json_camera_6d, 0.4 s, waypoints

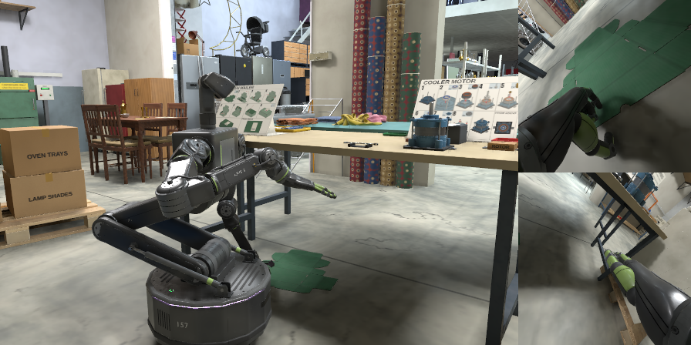R 145 117 1294, 18 95 24, 93 -25 28, 30, tips 56 104 74, 26 143 97, 4 153 102, -18 145 97, -40 123 85. L 29 594 2109, 3 98 19, -45 18 -87, 32, tips 15 -14 108, 16 -79 109, 6 -43 74, -10 -40 66, -22 -39 59. Base. Camera 968, -1 -98 -18
{"right": {"position": [0.145, 0.117, 1.294], "rotation": [-0.326, -0.169, 0.930, 0.928, -0.247, 0.281], "gripper": 0.030, "thumb": [0.056, 0.104, 0.074], "index": [0.026, 0.143, 0.097], "middle": [0.004, 0.153, 0.102], "ring": [-0.018, 0.145, 0.097], "little": [-0.040, 0.123, 0.085]}, "left": {"position": [0.029, 0.594, 2.109], "rotation": [0.892, 0.055, -0.448, -0.450, 0.184, -0.874], "gripper": 0.032, "thumb": [0.015, -0.014, 0.108], "index": [0.016, -0.079, 0.109], "middle": [0.006, -0.043, 0.074], "ring": [-0.010, -0.040, 0.066], "little": [-0.022, -0.039, 0.059]}, "base": [0.000, 0.000, 0.000]}

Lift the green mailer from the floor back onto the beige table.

{"right": {"position": [0.145, 0.117, 1.294], "rotation": [-0.326, -0.169, 0.930, 0.927, -0.247, 0.281], "gripper": 0.030, "thumb": [0.056, 0.104, 0.074], "index": [0.027, 0.143, 0.098], "middle": [0.004, 0.153, 0.102], "ring": [-0.018, 0.145, 0.097], "little": [-0.040, 0.123, 0.086]}, "left": {"position": [0.037, 0.591, 2.125], "rotation": [0.893, 0.056, -0.447, -0.450, 0.156, -0.879], "gripper": 0.032, "thumb": [0.016, -0.014, 0.108], "index": [0.015, -0.079, 0.109], "middle": [0.006, -0.043, 0.074], "ring": [-0.010, -0.041, 0.066], "little": [-0.021, -0.039, 0.059]}, "base": [0.000, 0.000, 0.000]}
